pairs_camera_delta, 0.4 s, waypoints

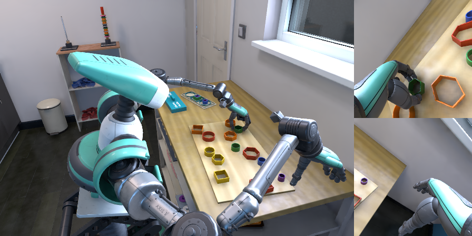R 383 169 679, 5 87 50, 97 -16 19, 96, tips 15 -12 123, 21 106 124, 4 106 125, -13 107 122, -28 104 102. L 314 49 1220, 4 87 49, -98 -5 18, 38, tips 15 -19 124, 23 -72 126, 6 -72 125, -10 -40 65, -22 -39 59. Base. Camera 696, -5 -87 -50

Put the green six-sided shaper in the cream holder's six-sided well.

R: position x=+0 y=+0 z=+0 | L: position x=-10 y=-40 z=+1 rotation rx=-0.1 ry=-0.9 rz=-0.2 grip=-15 thumb thumb_x=+0 thumb_y=-2 thumb_z=+0 index index_x=+0 index_y=+2 index_z=+0 middle middle_x=+0 middle_y=+2 middle_z=+0 ring ring_x=+0 ring_y=+0 ring_z=-1 little little_x=+0 little_y=+0 little_z=-1 | base forward=+0 left=+0 turn_left=+0.0
